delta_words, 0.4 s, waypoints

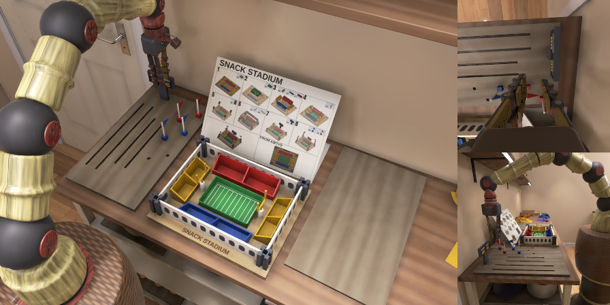R -241 908 1114, 0 100 -1, 47 1 88, 28. Base. Camera 1085, -1 76 65, 100 1 0

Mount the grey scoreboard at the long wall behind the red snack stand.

R left 21 up 1 away 69 tipaway 0
